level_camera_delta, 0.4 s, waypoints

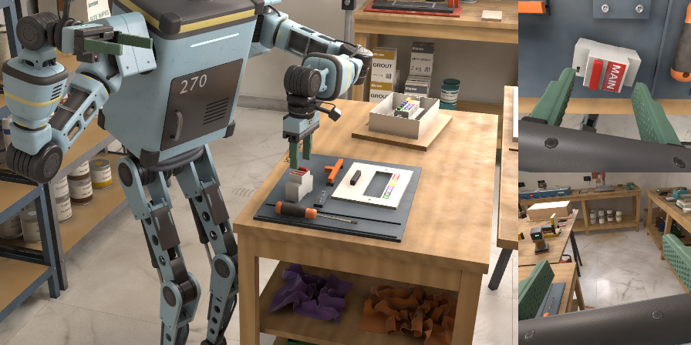R -249 345 1313, 94 7 -33, -32 -15 -93, 110. L 101 718 1603, 0 100 0, -51 0 -86, 57. Base. Camera 1678, 0 43 90, 100 1 0

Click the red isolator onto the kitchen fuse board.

R500500500 L499542500499499500500 B500500500
